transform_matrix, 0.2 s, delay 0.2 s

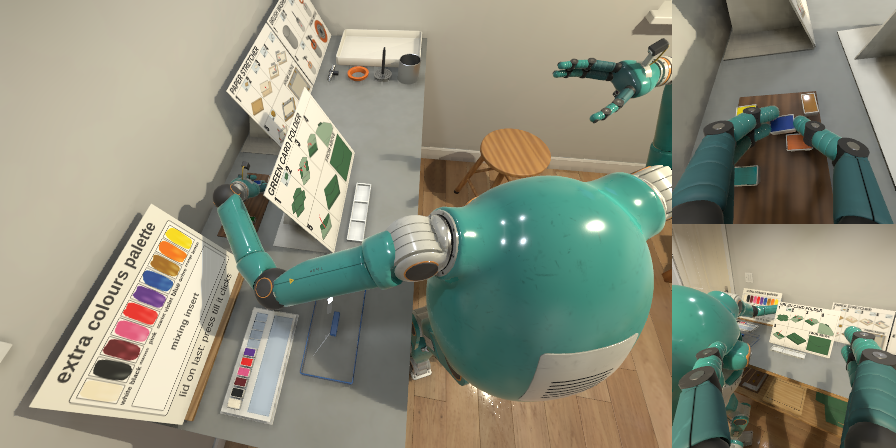R 293 -198 388, 3 99 -11, 99 -1 12, 126, tips 0 -75 146, 12 74 147, -12 74 147. L 530 592 40, 73 -21 -64, -40 -90 -16, 20, tips 0 19 145, 12 -13 145, -12 -22 147. Base. Camera -211 409 847, 54 -5 -84, -19 -98 -7
right matrix: -0.118 0.993 0.028 0.293 0.112 -0.015 0.994 -0.198 0.987 0.121 -0.109 0.388; gripper: 0.126; thumb: 0.000 -0.075 0.146; index: 0.012 0.074 0.147; middle: -0.012 0.074 0.147
left matrix: 0.544 -0.405 0.735 0.530 -0.381 -0.900 -0.213 0.592 0.747 -0.164 -0.644 0.040; gripper: 0.020; thumb: 0.000 0.019 0.145; index: 0.012 -0.013 0.145; middle: -0.012 -0.022 0.147
base: 0.000 0.000 0.000

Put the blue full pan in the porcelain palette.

right matrix: -0.119 0.993 0.028 0.293 0.112 -0.015 0.994 -0.198 0.987 0.121 -0.109 0.388
left matrix: 0.526 -0.446 0.724 0.462 -0.407 -0.880 -0.246 0.601 0.746 -0.166 -0.645 0.082; gripper: 0.004; thumb: 0.000 0.012 0.143; index: 0.012 -0.012 0.145; middle: -0.012 -0.012 0.145
